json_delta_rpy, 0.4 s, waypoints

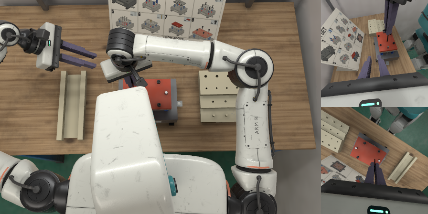R 385 79 252, 0 0 -100, -43 90 0, 5. L 454 216 246, 5 -71 -71, -100 -7 0, 24. Base. Camera 91 -22 1104, 25 1 -97, 5 -100 1

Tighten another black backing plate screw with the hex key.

{"right": {"position": {"x": 36.0, "y": 2.6, "z": -2.6}, "rotation": {"roll": 0.0, "pitch": -0.1, "yaw": 12.1}, "grip": 0.00}, "left": {"rotation": {"roll": -0.1, "pitch": 0.0, "yaw": 0.0}}, "base": {"forward": -0.1, "left": 0.0, "turn_left": 0.0}}
